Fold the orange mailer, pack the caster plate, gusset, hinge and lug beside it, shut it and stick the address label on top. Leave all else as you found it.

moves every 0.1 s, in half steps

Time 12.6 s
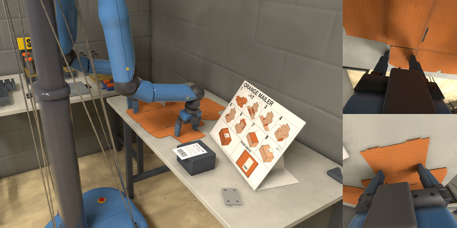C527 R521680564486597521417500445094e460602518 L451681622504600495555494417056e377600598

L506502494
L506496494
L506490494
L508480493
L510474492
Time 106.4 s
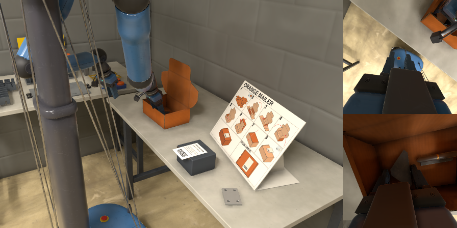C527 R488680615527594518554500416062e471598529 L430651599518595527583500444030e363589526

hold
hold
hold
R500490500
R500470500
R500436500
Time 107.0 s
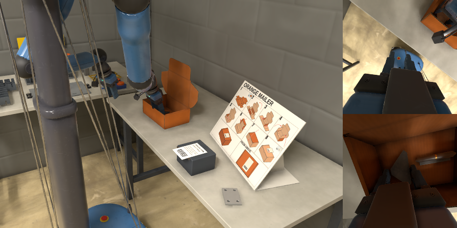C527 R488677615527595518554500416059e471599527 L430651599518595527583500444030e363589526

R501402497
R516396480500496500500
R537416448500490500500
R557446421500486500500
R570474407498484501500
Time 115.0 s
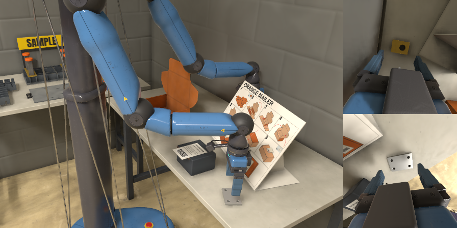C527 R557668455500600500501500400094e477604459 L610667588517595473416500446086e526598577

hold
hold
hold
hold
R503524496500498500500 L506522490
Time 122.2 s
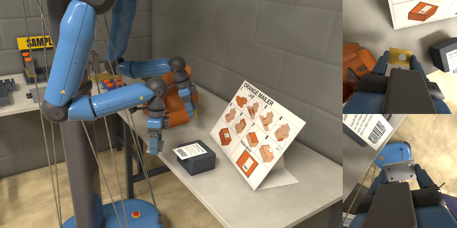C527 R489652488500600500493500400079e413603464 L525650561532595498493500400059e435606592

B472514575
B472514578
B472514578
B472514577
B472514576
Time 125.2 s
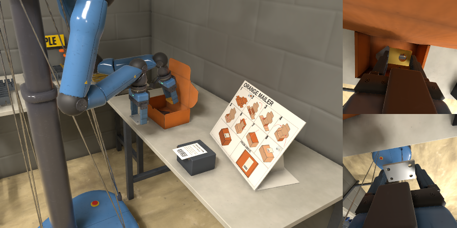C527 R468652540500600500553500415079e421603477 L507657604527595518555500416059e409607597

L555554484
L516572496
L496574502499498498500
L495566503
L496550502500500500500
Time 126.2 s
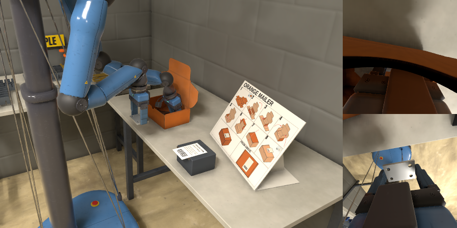C527 R468652540500600500553500415079e421603477 L512679603527595518555500416059e418604596

hold
hold
L498502501500500500510
L498502501500500500508
hold
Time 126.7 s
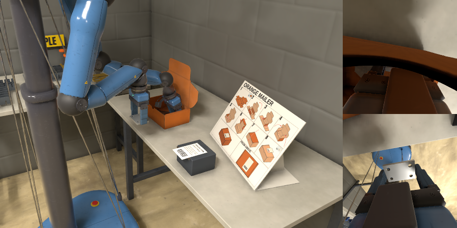C527 R468652540500600500553500415079e421603477 L511680603527595518555500417069e418605596

hold
hold
hold
L501496497
L499478498
L500454500
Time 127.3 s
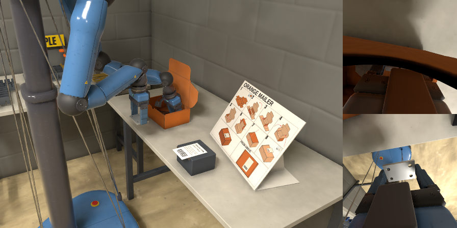C527 R468652540500600500553500415079e421603477 L511679603527595518555500417067e417605596

L499418503
R502498508 L493388508500504500500
R520502541 L469398531498516496500
R538506577500498500500 L445424557499530494500
R546506596 L427456579498540492500
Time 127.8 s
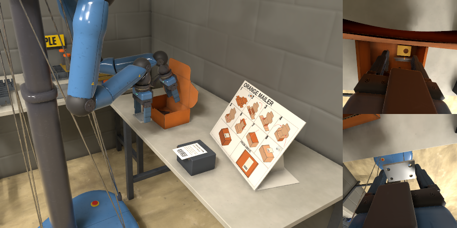C527 R472653549500600500553500415079e428607485 L505653609532594514544498410067e407608599

R546504598 L417478591497544490500
R546504598 L414488593499546489500
R546506596502498499500 L415488590500548491500
R546506593 L415486587500548491500
R548508592502498499500 L423486588499550489500
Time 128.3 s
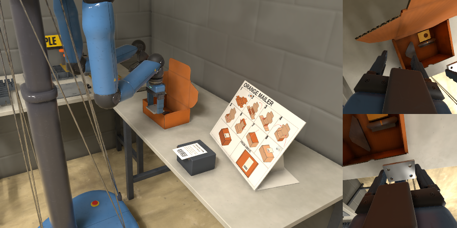C527 R484655574500600500554500416079e444610509 L484649632542591496505493400067e388610599

R545518591 L451486581498560488500
R541532583 L483484573497570486500
R525554550 L514482563494574485500
R509572516 L535480552494574485500
R501574497 L544478540496574484500
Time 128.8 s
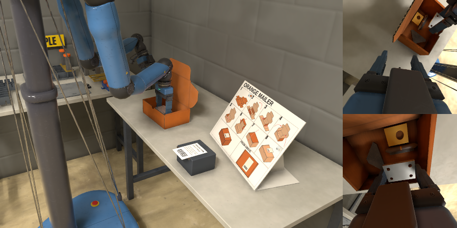C527 R494668594500600500555500416079e453608524 L479644653541583462439494421067e402607616

R499564494 L545480532499568485500
R497548495 L527486520500542491500
R499530498
R499516498
R497508499499500498500
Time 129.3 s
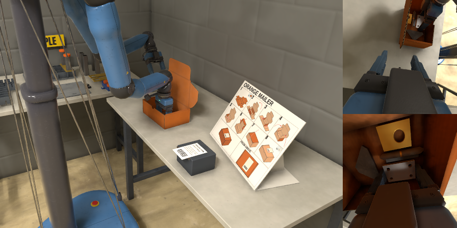C527 R494680593500600500555501416079e454607525 L485641657531580449416498446067e413601628

hold
hold
hold
R502500499500500500510
R500500500500500500508
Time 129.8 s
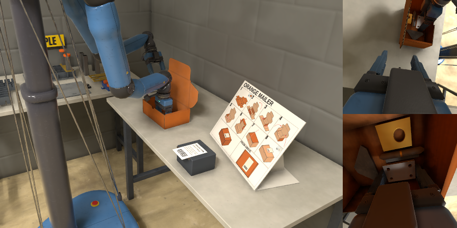C527 R493681593500600500555500416079e454607525 L485641657532580449416498445067e413601628

hold
hold
hold
hold
hold
hold
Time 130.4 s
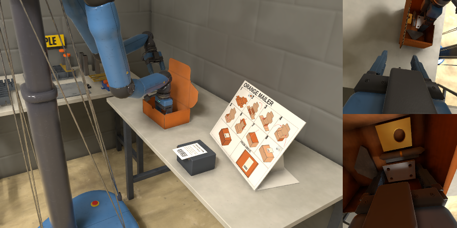C527 R493681593500600500555500416087e454607525 L485641657532580449416498445067e413601628

R502488499
R503468501
R522466515
R555486534
R558504535
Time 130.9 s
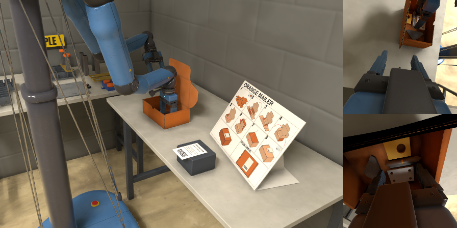C527 R499676597500600500555500416087e457606530 L485641657532580449416498445067e413601628

R531512519
R507512508
R496506505 L499498498
R491504505
R492504507
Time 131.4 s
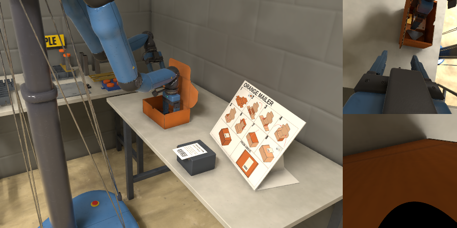C527 R503677600501600500555499416087e460604534 L485641657532580449416498445067e413601628

R495494507
R497478504
R497446499
R495406491501498502500
R503392471506486499500
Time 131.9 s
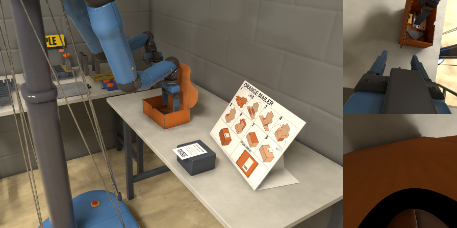C527 R502662600500600501556501417087e459605532 L485641657532580449416498445067e413601628

R522404445514468497500
R543434420521454497500
R557462405527442495500
R563478402528436494500
R564482408530434493500
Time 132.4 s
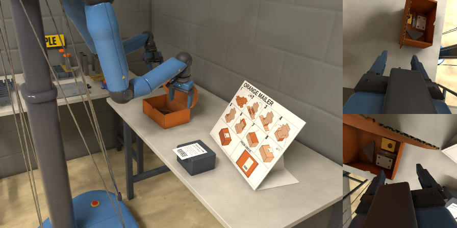C527 R514649579499598522586512451087e455609516 L485641657532580449416498445067e413601628

R563482431530434493500
R558482464530434493500
R555482493531432494500
R556482511532432492500
R554482520532432492500
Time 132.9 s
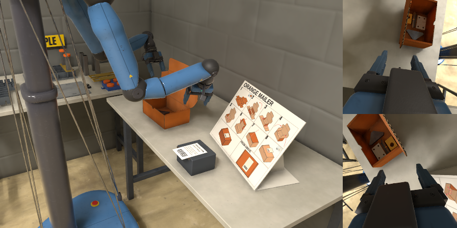C527 R531643572479586547596510524087e467606515 L485641657532580449416498445067e413601628

R552482524530432493500
R538484520524448494500
R516492509511478496500
R503498501502496499500
R497498499500500500500
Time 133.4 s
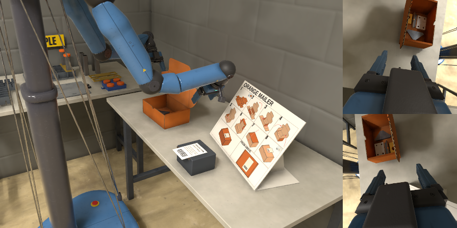C527 R538641575467580550585502553087e482600519 L485641657532580449416498445067e413601628

hold
R493498508500500500460 L507498492500500500463
R484498525500500500460 L517498477
R478498535500500500460 L522498465
R476498536 L523498462
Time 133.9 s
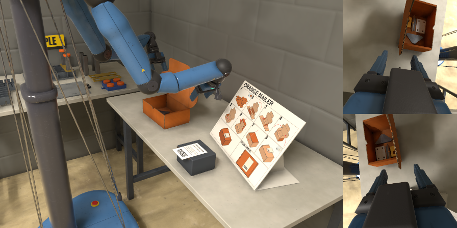C527 R534641581467580550585502553067e480600521 L489641652531580449416498445059e414601626

R482498526500500500460 L517500473
R491498512500500500470
L501498497
hold
hold
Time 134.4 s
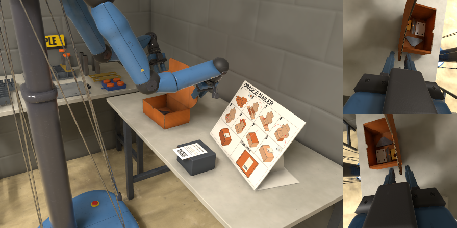C527 R533641583467580550585502553030e479601522 L490641649532580449416498445030e414602624

hold
hold
R499500498500500500470 L498500501500500500470
hold
L500498500
R500498500
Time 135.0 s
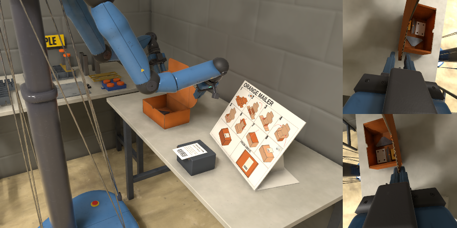C527 R533641583467580550585502553006e479601522 L490641649532580449416498445021e414602624

hold
hold
hold
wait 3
R494498497500512500500 L495500496500488500500
R485500493501534497500 L486500487502466499500
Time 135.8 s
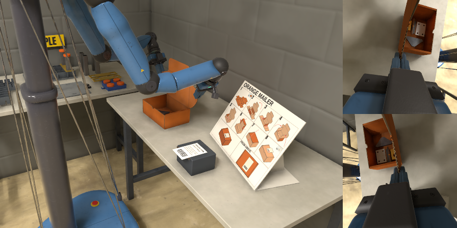C527 R532641583468580551587502550005e478602521 L490641649533580450418498442006e413602623

R469500489503554496500 L476500477503444496500
R457500487503568494500 L470502466505432493500
R450504491507574492500 L470504457506424490500
R448506497511576492500 L474508453504422486500
R451510502513576491500 L481510453502424483500
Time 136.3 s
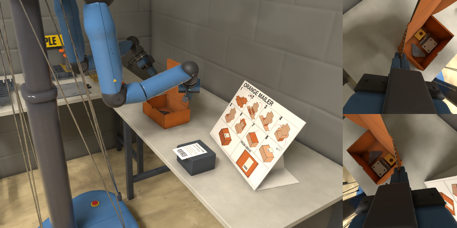C527 R522641580511578562599495489005e446610507 L483641641561577485470505405006e387610599

R458512507515572490500 L488512457502428483500
R462512509516564491500 L492512461500434484500
R469514510513554495500 L498510467500444484500
R476512511511544496500 L502510474500454484500
R479514512511540496500 L503510476499458485500
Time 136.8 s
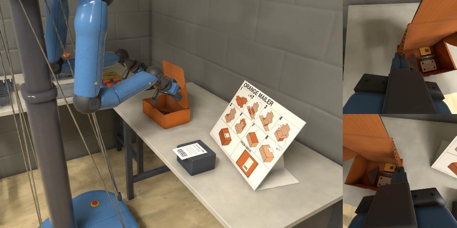C527 R512643582551567554576494435002e429608491 L480644631570567525529506404006e364607590

R479514512513540495500 L503512473499458485500
R480516513516538496500 L504512475498460483500
R482516512517536493500 L504514477500464479500
R484522504519522485500 L498520483509476475500
R485530494518506474500 L489528488518492470500
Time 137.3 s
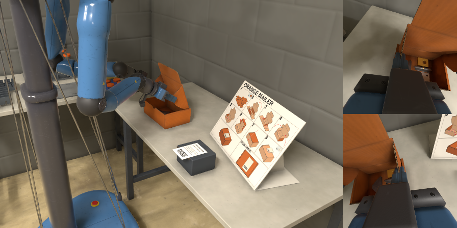C527 R507647584574551544550502414002e434607485 L481647625569552550559498419002e361607599

R487534489518498470500 L485534493519500469500
R489532488516498471500 L485532494519504472500
R492532489514496472500 L486532496521504475500
R494530489513496474500 L487530498520506478500
R494520494507496485500 L493520499513504486500
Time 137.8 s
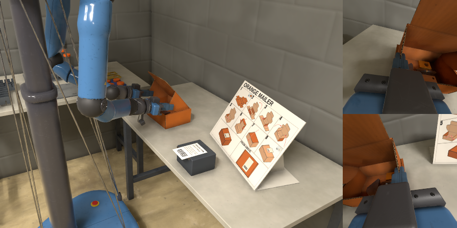C527 R504655582582519553554500416002e435607482 L477655623582519554555500417002e360606602

hold
hold
R500502500499500503500 L498502501498500501522
hold
hold
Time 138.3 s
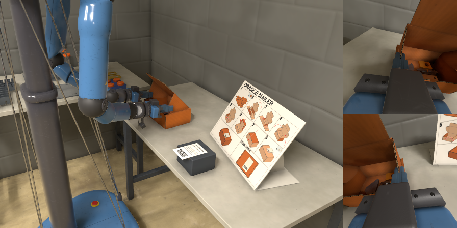C527 R504656581583516554555500416002e436607483 L477656623583516554555500416002e360606602

hold
hold
hold
hold
L488496491496498505500
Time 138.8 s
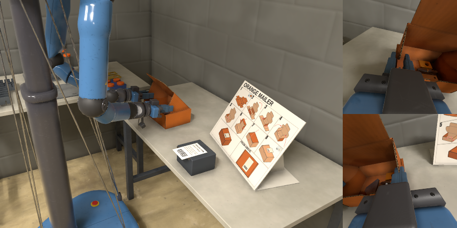C527 R504656581583517554555500416002e436607483 L477656623582518554555499417024e360606602

L473494480491498509500
L460490476485498519500
L455488481483498527500
L455488502482500530500
L459490529481500528500
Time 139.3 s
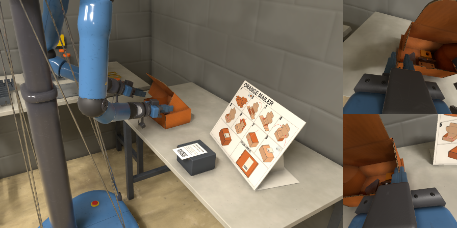C527 R504656581583517554555500416002e436607483 L465653620575543551556500417024e349602607

L467490539483500523500
L472488536485500519500
L482480526487504514500
L492472514487508509500
L496468509487508505500
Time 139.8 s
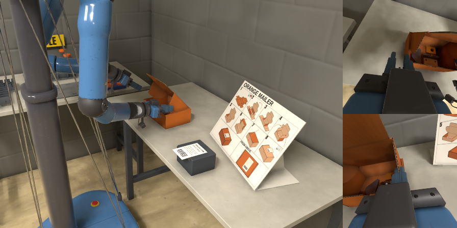C527 R504656581583517554555500416002e436607483 L459648627569560541554495416024e342598591

L497466511487508505500
L497462511485508506500
L499458510481510506500
L504452503477514508500
L511444492474516507500
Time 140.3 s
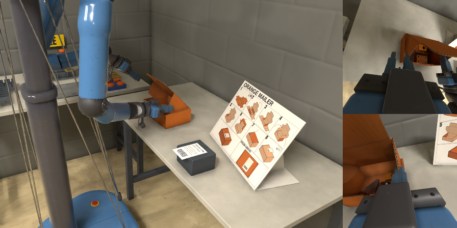C527 R504656581583517554555500416002e436607483 L459636629568569522546483413024e348599578

L515442485473516508500
L517442481471516509500
L531436460463522511500
L548428433452528517500
L561448412447532520500
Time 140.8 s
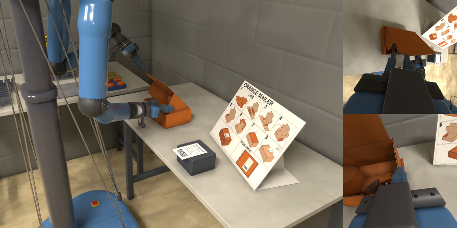C527 R504656581583517554555500416002e436607483 L468618617561577482531456416024e370608586

L564480401447530520500
L537506423464520513500
L500522459486508508500
L479536478499502507500
L476546481505502509500
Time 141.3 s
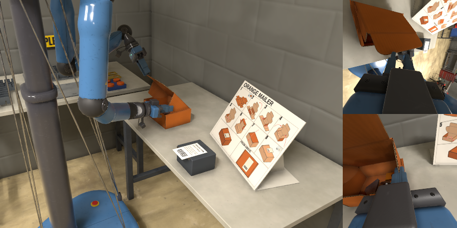C527 R504656581583516554555500416002e436607483 L472622603549577460527443422024e379610594

L481558485507500512500
L490568490506500515500
L502572499507502517500
L513568507509502516500
L523558513508500514500
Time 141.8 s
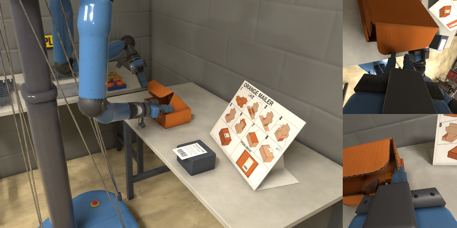C527 R504656581583517553554499416002e436607483 L470639602537586465533452419024e376610594

L530548518508500514500
L533536518508502514500
L533524518507502512500
L527514517506500506500
L519506510504500503500
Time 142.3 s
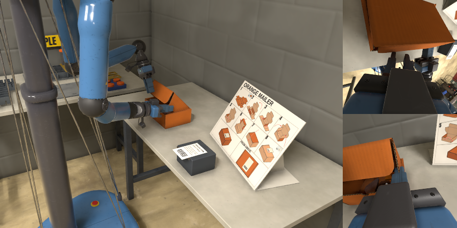C527 R504656581583517553554499416002e436607483 L477647606528591469537460416024e387610598

R497502499 L500496500501500497500
L482484487497498490500
L471472480495498487500
L468462479494498485500
L478472485496500489500
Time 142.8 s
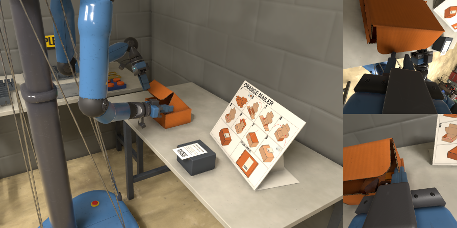C527 R504656581583517553554499416002e436607483 L471640602537587466534454418024e379610595

L492490493497500495500
hold
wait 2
R497502499502498504522
hold
hold
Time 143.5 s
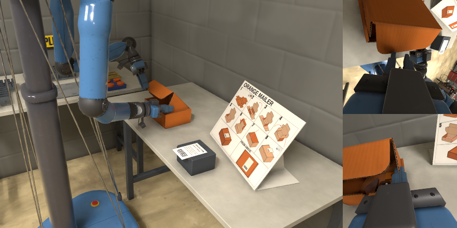C527 R504656581583517553554499416002e436607483 L471640602538586465533453418024e377610594

hold
hold
R500498500
hold
R487498493
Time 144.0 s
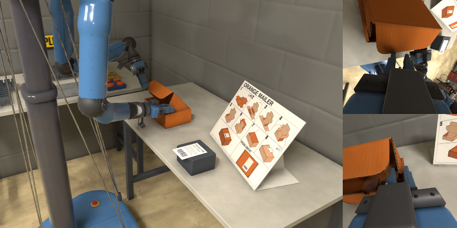C527 R504656581582517554555500416024e435607483 L471640602538586465533453418024e377610594

R471494484501502502500
R462490473500502504500
R463488466497502506500
R485488456492500514500
R512488450486500521500
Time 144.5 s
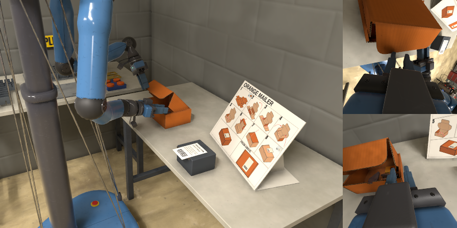C527 R497653571581527552554501416024e437603472 L471640602538586465533453418024e377610594

R522488452485500522500
R519490460488500520500
R520486473492498518500
R524480485493496517500
R524476489497496515500
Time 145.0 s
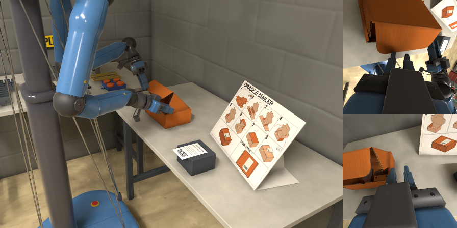C527 R503649563573546550555503416024e421599468 L471640602538586465533453418024e377610594

R522478490498496513500
R522478490496496514500
R525478491495496516500
R527480508495494521500
R529484528496492525500
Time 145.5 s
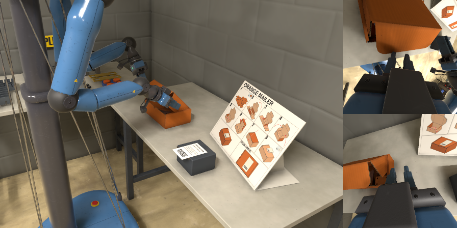C527 R510643563562559551557510418024e413601479 L471640602538586465533453418024e377610594

R529486537495492528500
R533486539495492528500
R537490560493490533500
R538494586492488543500
R527498604488488550500
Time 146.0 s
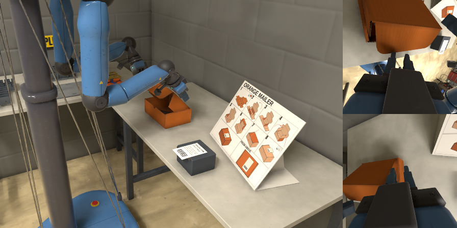C527 R519640580534579551559524423024e434610499 L471640602538586466533453418024e377610594

R508504610488486552500
R478510606488486552500
R454514600489488551500
R441518596491488550500
R440520590490488549500
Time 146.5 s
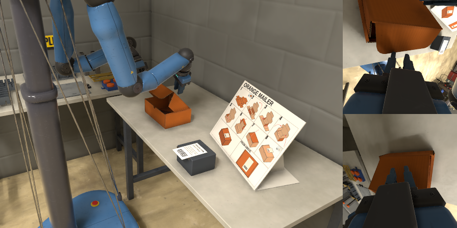C527 R512644607490590543552542426024e462606525 L471640602538586465533453418024e377610594

R459514559493492533500
R485506522
hold
hold
hold
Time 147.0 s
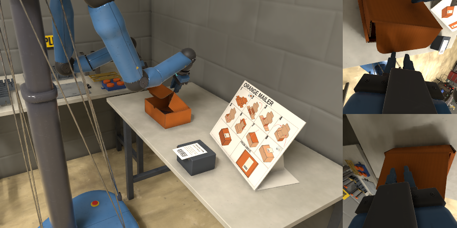C527 R506645614476588540549547426024e467603532 L471640602538586465533453418024e377610594

hold
R501508497500502500500 L506506506500504500500
R503516496500506500500 L510512510500506500500
R500514496 L508522510502504504500
R495510496500502500500 L505532504503502505500
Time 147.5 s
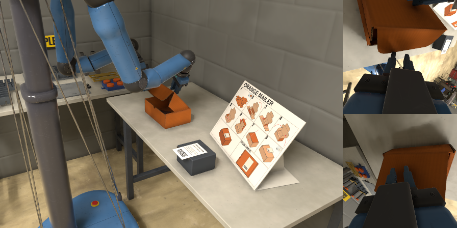C527 R506648614477588541547547425023e466603531 L472644603535587465531454417024e379610595

R494510497 L507536505503502505500
R494510497 L511536508504500507500
R495510496 L514532508504500507500
R496510497 L515528510506500506500
R496510497 L514524508505500504500
